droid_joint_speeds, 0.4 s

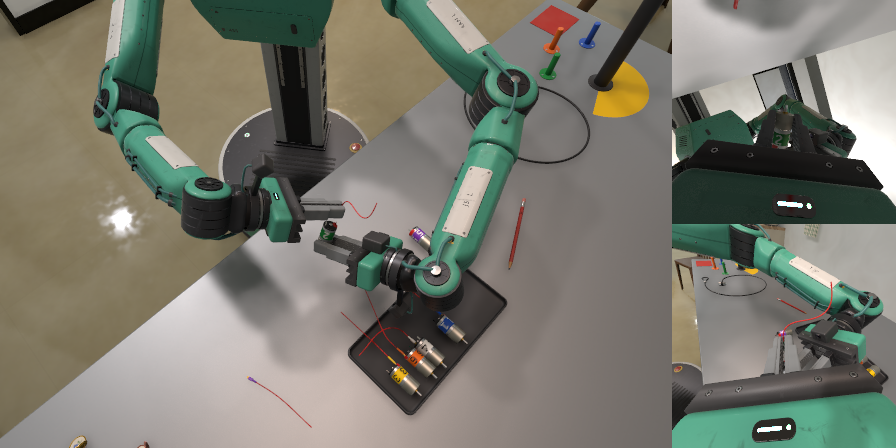R joints 70 -5 -54 56 112 -72 -81, 626 243 167, -35 87 -36, 84 46 28, 4. L joints 78 43 -85 61 -21 91 -127, 659 232 105, -34 -91 -25, 77 -42 47, 24. Torso joints 509. Camera 1028 307 814, -50 -8 -86, -15 99 0

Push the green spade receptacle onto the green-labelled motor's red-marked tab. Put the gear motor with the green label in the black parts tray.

[0.00, -0.04, 0.02, -0.12, 0.02, -0.07, -0.15, 1.00, 0.00, 0.00, 0.00, 0.00, 0.00, 0.00, 0.00, 1.00, 0.000]
